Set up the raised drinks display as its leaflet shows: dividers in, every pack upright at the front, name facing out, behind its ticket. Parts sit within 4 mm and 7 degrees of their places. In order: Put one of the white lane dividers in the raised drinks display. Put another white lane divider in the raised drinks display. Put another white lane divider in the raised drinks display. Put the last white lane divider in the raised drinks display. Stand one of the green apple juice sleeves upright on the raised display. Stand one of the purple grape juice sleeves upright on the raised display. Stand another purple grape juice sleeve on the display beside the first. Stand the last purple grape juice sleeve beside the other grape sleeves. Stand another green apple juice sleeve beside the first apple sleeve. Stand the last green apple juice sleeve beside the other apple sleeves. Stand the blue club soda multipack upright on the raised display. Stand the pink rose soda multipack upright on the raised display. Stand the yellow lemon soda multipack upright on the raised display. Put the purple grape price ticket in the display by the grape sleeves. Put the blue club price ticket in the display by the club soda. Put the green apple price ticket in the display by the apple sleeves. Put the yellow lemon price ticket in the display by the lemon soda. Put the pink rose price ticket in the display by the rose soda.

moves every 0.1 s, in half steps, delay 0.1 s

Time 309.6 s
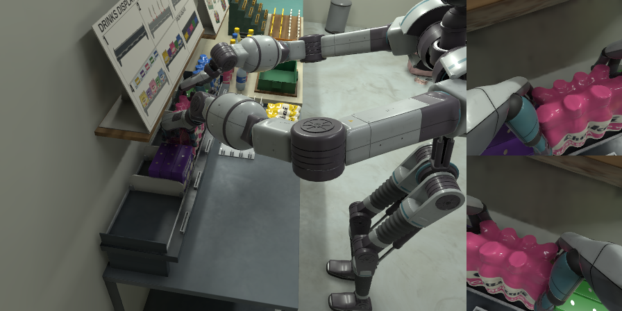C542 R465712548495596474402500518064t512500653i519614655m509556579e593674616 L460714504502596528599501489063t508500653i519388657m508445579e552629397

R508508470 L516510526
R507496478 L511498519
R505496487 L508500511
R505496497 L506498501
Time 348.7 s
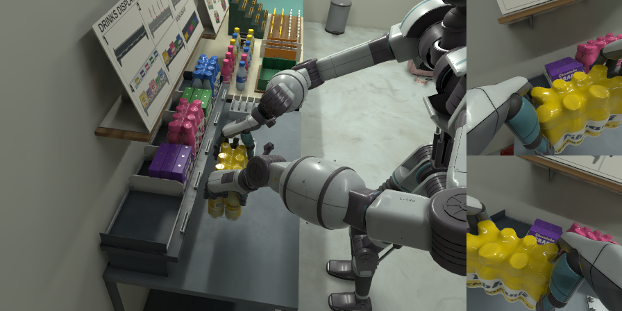C542 R505711473495597475402500521063t509501652i519613654m509556579e583687580 L501711431504596528599499488065t512500653i519386656m509444578e605621338

R454466396495490503500e456472409 L461468447501508502500
R455466397e462470410 L461470447501508502500
R461466403498492504500e467470414 L466472455
R468466412e472470422 L470472465
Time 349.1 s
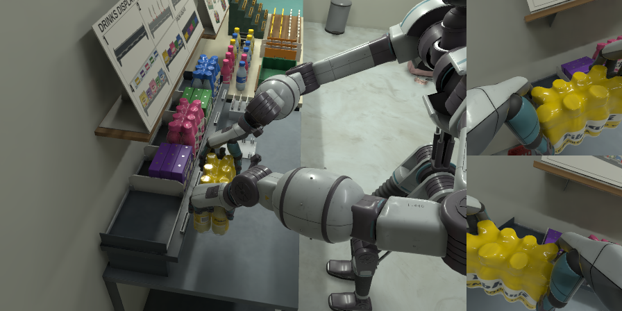C542 R494707456495596474402500519063t509501652i519613654m509556579e575682563 L491708414504596528599499489065t513500653i518385656m509444578e608620337

R476472427e478474437 L478476479
R482474439 L484478491500508500500
R491476455 L493482507
hold
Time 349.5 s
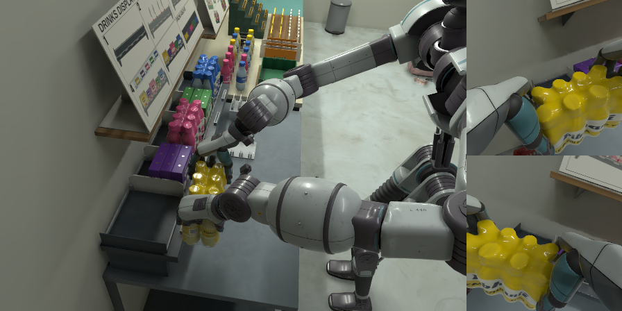C542 R488705446495597475402500518063t508501652i519613654m509556579e572679554 L485706404504596528600499490065t512500653i518385656m509444578e608620337

R506482477
L508486529
hold
R498484480498496504500 L493492532501512502500
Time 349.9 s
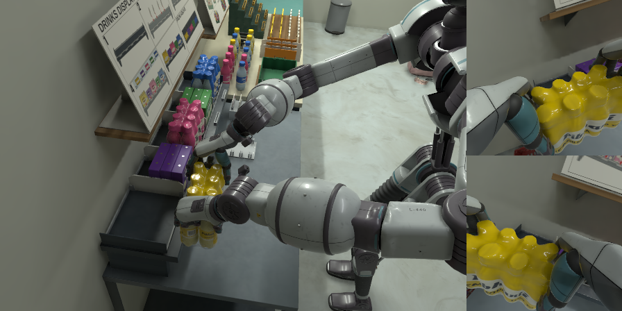C542 R488705446495597474402500518063t508501652i519613654m509556579e572679554 L485705403504596528600499490065t513499653i518385656m509444578e608620337

R484486484501500504500e487474485 L473496538504518502500
R464488486502502503500e473446489 L454496542504518502500
R445486487e463424492 L442492543503514500500
R436486489e463418492 L438492543
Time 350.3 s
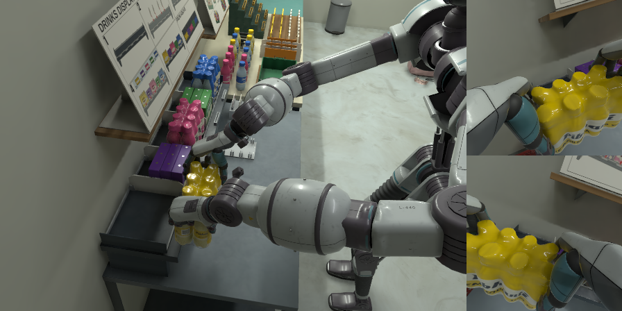C542 R482705447493597477402498522063t509501652i519613654m509556579e568670554 L477706405504595530599501486065t513500653i518385656m509444578e599620342

R433482491e466414487 L435488543
R432478489e471414479 L435484543
R433480488e475418471 L435486543
R435484487e478424464 L437488542
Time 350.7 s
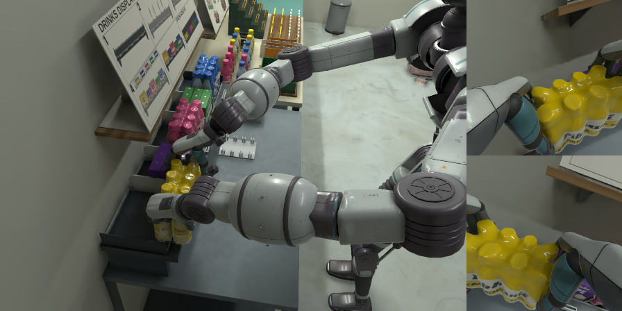C542 R466706450494597477402499522063t509501652i519613654m509556579e562654552 L462707407504595530599500486064t513499654i518385656m509444578e586621351

R433482488e484438455 L434488541
R444490486e493466451 L445496541
R463504482 L463512538
R485516479 L484522533
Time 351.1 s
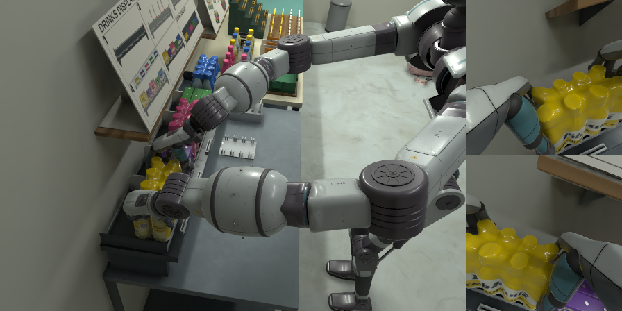C542 R453708452494597476402499521063t508501652i519613654m509556579e560647545 L448709409505595530599500486064t514499654i518385656m509444578e576625360

R500516476 L502520530
R509510474 L508514529
R512506475 L511512529
R509500482 L509504523
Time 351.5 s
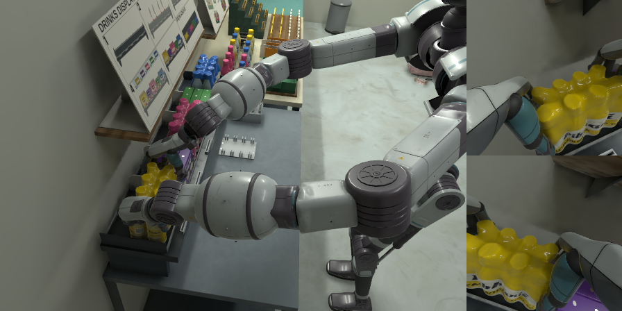C542 R451714452493597477402499521063t509501652i519613654m509556579e561650543 L446716409504595529599500486064t514499654i518385656m509444578e575629362

R509494491 L506498515
R509494499 L505498507
R506494505 L503498498
R505494507t508541498 L502498496
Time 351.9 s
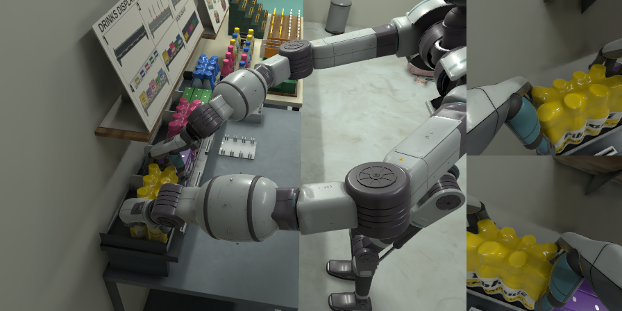C542 R452715453493597476402498520064t514501653i521613654m509556579e561651546 L446716409504595530599500484064t516499654i519385656m509444578e575630362

L503496498
Rt503541497
Lt502464500
Rt502537498i503463498 Lt501468500i503531501
